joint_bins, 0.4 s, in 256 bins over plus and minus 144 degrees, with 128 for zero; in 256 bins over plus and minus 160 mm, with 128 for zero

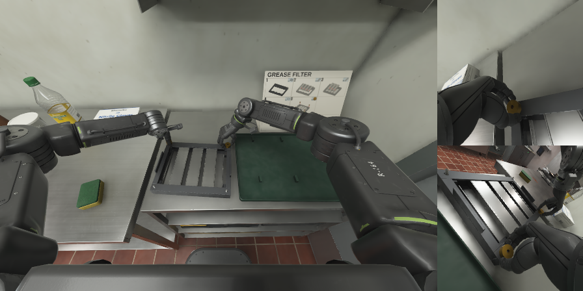R joints 79 20 -96 61 115 -63 -70, 568 -43 53, 2 -10 -99, -20 97 -11, 24, tips 13 22 104, 20 60 105, 5 57 105, -9 34 56, -18 33 50. L joints 84 45 -105 94 52 -65 86, 584 237 53, -10 -5 -99, -91 -39 11, 24, tips 12 -21 105, 20 -57 105, 5 -57 105, -8 -34 56, -18 -33 50. Torso joints 791. Base. Head 0 50. Camera 133 1 576, 63 0 -77, 0 -100 0

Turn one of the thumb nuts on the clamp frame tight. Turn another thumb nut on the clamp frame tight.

131 133 123 139 121 142 155 20 129 135 126 128 125 127 128 125 127 128 128 127 129 128 126 129 131 127 128 132 141 105 19 129 121 126 127 133 127 128 132 126 128 128 125 129 128 125 127 128 128 128 128 128
